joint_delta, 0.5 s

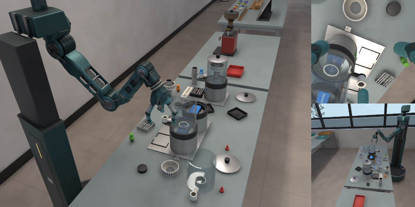R joints 72 36 106 -5 -103 -170, 232 -462 283, 5 2 -100, -12 99 2, 100, tips 0 -62 153, 49 28 153, -49 28 153. Torso joints 711. Base. Camera -546 -1121 1008, 63 56 -54, 64 -77 -5

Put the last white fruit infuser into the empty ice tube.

R533432324481744515513t500497499i507504500m493504500 B500500500
